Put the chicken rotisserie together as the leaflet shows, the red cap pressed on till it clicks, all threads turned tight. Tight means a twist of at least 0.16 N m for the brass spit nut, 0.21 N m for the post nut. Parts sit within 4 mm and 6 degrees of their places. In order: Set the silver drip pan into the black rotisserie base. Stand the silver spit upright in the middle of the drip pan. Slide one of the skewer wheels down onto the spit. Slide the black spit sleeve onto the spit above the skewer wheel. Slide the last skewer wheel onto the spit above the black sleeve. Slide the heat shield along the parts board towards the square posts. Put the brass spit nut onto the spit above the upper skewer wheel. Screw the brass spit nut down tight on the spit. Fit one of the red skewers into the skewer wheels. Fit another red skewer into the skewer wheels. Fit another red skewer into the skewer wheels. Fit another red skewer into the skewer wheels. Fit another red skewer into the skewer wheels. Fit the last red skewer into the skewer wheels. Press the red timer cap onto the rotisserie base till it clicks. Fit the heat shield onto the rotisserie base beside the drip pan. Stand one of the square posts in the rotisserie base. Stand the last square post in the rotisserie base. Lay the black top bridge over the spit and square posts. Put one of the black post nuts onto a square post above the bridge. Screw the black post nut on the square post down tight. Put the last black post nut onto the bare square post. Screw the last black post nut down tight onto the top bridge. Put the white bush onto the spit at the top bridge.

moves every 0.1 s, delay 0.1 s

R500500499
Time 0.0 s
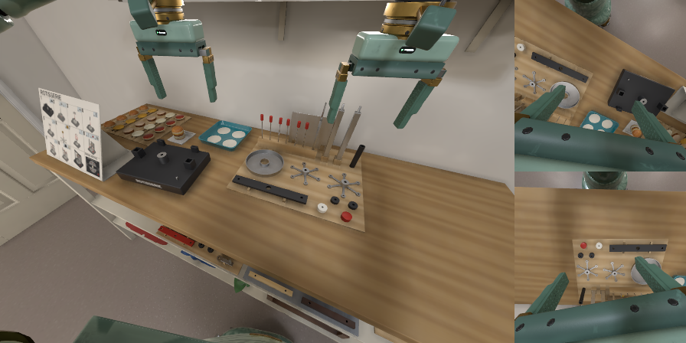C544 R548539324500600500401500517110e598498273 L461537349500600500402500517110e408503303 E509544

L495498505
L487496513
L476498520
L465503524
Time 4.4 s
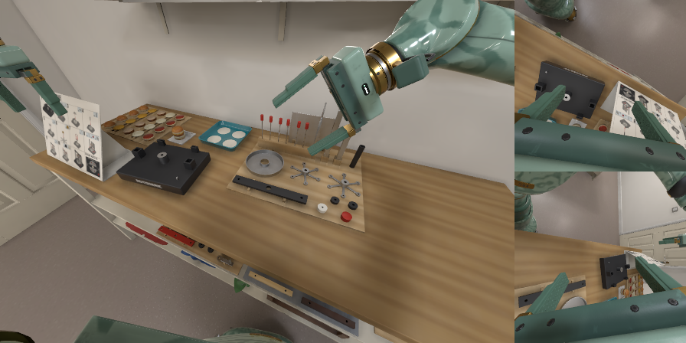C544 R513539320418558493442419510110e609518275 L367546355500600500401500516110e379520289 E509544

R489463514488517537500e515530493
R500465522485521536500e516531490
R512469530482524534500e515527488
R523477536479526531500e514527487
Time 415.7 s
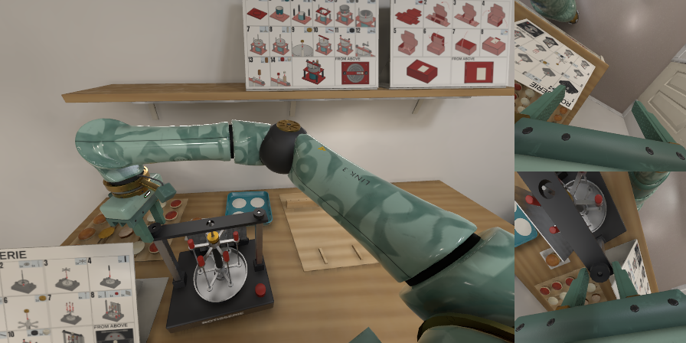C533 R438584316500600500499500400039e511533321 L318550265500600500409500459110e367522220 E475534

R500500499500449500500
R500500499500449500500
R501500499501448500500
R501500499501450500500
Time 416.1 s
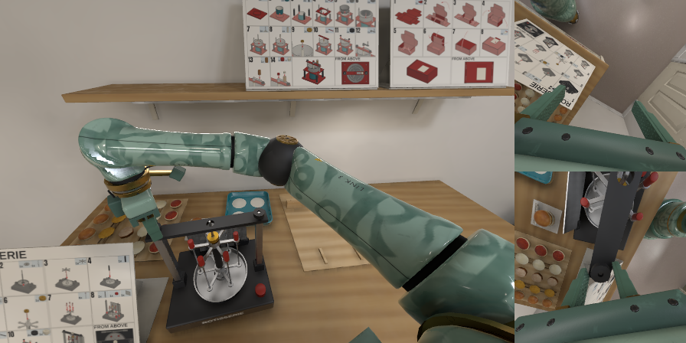C533 R438584316499600499568500427039e510540321 L318550265500600500409500459110e367522220 E475534

R501500499500457500500
R500500500500467500500
R500499500500481500500
hold
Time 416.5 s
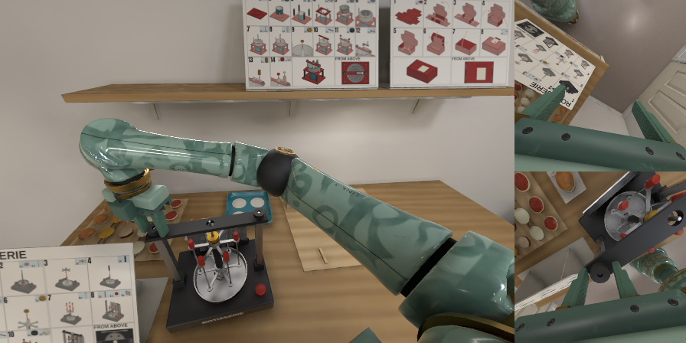C533 R438585316499600500598501482039e509546320 L318550265500600500409500459110e367522220 E475534

hold
hold
R501500500501500500460
hold
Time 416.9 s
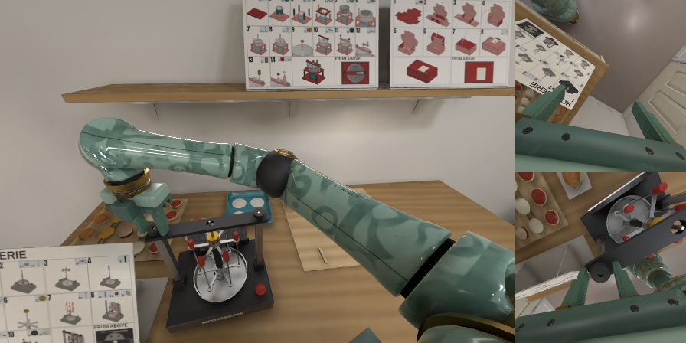C533 R438584316499600500599501488039e509546320 L318550265500600500409500459110e367522220 E475534

hold
hold
R500500499500507500500
R500500499500519500500
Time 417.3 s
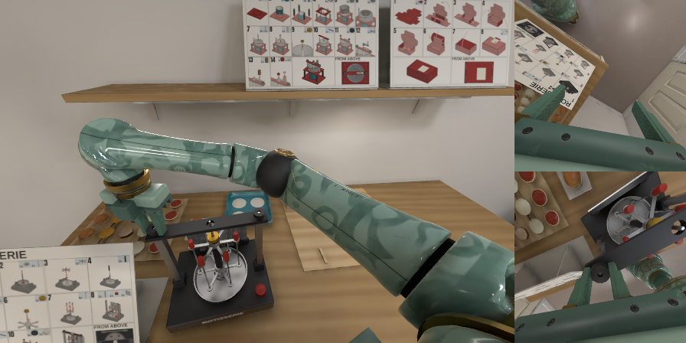C533 R438584316499600500599501487027e509546320 L318550265500600500409500459110e367522220 E475534

R500500500500532500500
R500500500499543500500e504488502
R501500500499549500500
R501500500500551500500
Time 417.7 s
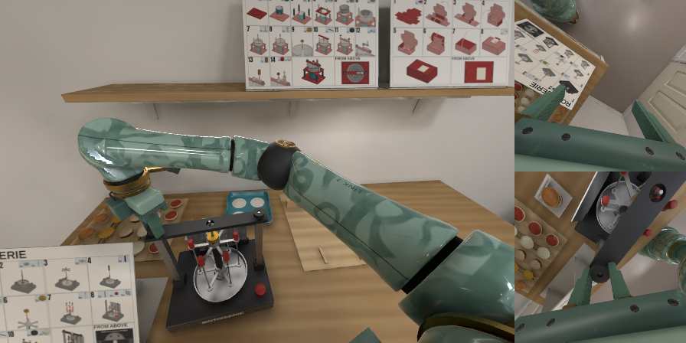C533 R438584316499600500579500439027e510542321 L318549265500600500409500459110e367522220 E475534

R500500500500551500500
R500500500500551500500
R501500500500550500500e501487499
R501500500500550500500
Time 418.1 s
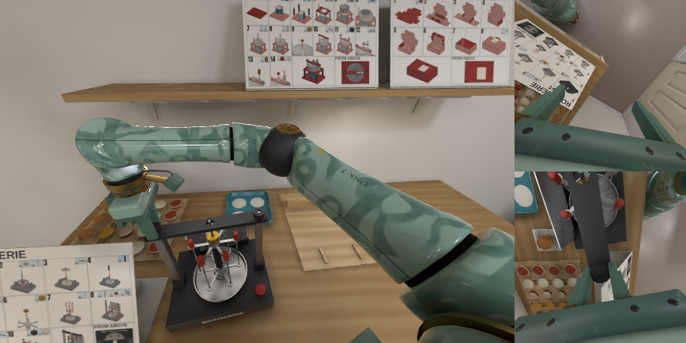C533 R438584316500600500515500401027e510534321 L318549265500600500409500459110e367522220 E475534

R501500500500551500500
R501500500500551500500
R501500500500551500500
R500500500500551500500
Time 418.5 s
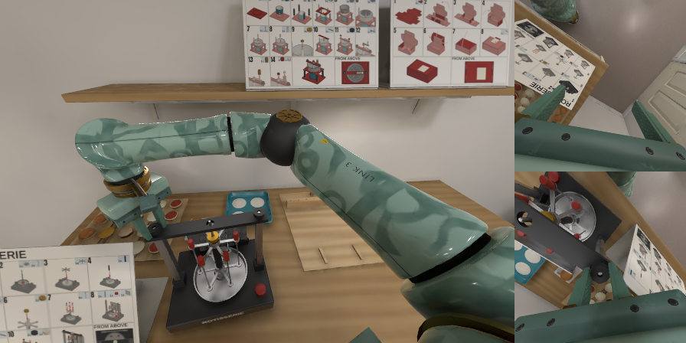C533 R438585316500600500443500418027e511528320 L318550265500600500409500459110e367522220 E475534

R500500500500551500500
R501500499500550500500
R501500499500550500500
R501500500500551500500
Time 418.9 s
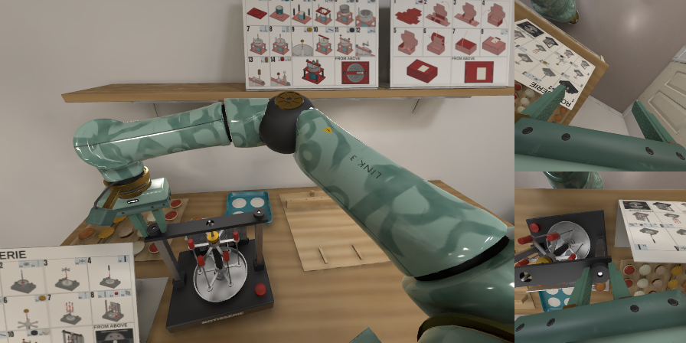C533 R438585316500600500402500479027e510521317 L318550265500600500409500459110e368522220 E475534

R501500500500551500500
R501500500500551500500
R500500499500546500500
R500500499500538500500
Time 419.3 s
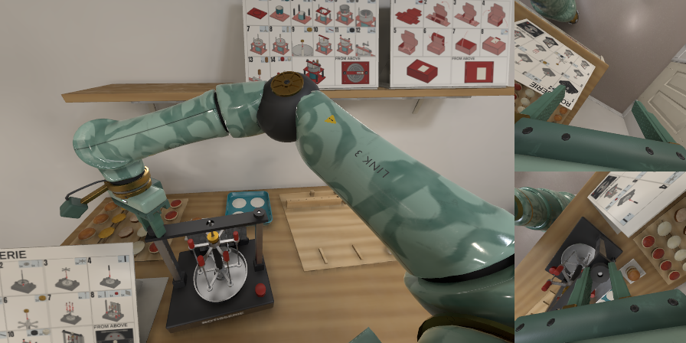C533 R438585316500600500414500552027e509514314 L318550265500600500409500459110e367522220 E475534

R501500500500526500500
hold
R500500500500502500500
R500500500500500500500
